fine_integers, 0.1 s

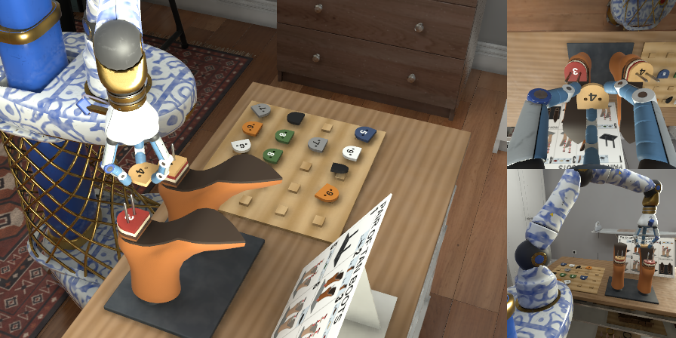R 370 -414 295, 1 0 -100, 55 84 1, 41, tips 0 -26 146, 26 15 146, -25 15 146. Base. Camera 882 -1193 1100, -27 70 -66, 94 35 -2
36965,-41413,29475,8959,30071,72,4074,0,-2636,14620,2552,1487,14601,-2523,1472,14613,0,0,0

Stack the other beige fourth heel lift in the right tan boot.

35911,-44086,28117,8937,30042,-42,2626,0,-1183,14027,668,556,13800,-603,347,13709,2,0,0
